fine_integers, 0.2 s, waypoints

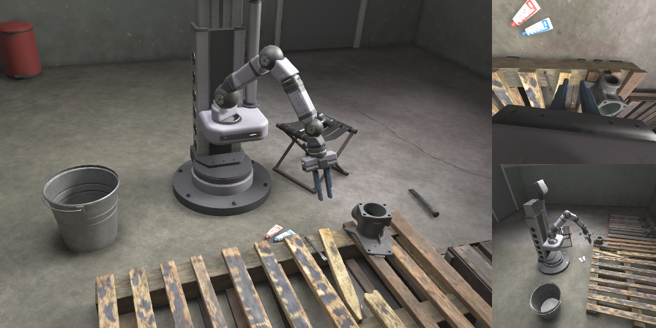R 508 271 241, 34 14 -93, 3 99 15, 28. Camera 1722 -492 1221, -81 29 -52, 31 95 4
50832,27085,24109,757,27837,2099,2762

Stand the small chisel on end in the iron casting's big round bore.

53308,23145,21519,-402,27919,1225,2762
